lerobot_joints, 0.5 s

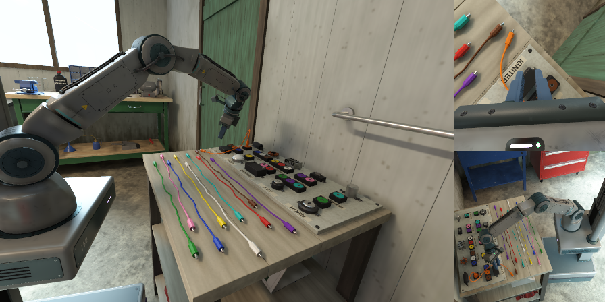R joints -25 45 3 65 26 71 44, 593 370 95, -18 40 -90, 47 83 28, 18. Torso joints 388. Base. Camera 386 -521 318, 24 92 -31, 97 -23 7
{"j1.pos": -24.6, "j2.pos": 45.3, "j3.pos": 2.7, "j4.pos": 64.7, "j5.pos": 25.9, "j6.pos": 71.0, "j7.pos": 44.3, "grip.pos": 16, "t1.pos": 387.5, "forward.pos": 0.0, "left.pos": 0.0, "turn_left.pos": 0.0}

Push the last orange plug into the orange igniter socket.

{"j1.pos": -20.7, "j2.pos": 46.3, "j3.pos": 5.2, "j4.pos": 70.1, "j5.pos": 36.3, "j6.pos": 73.8, "j7.pos": 53.9, "grip.pos": 16, "t1.pos": 387.5, "forward.pos": 0.0, "left.pos": 0.0, "turn_left.pos": 0.0}
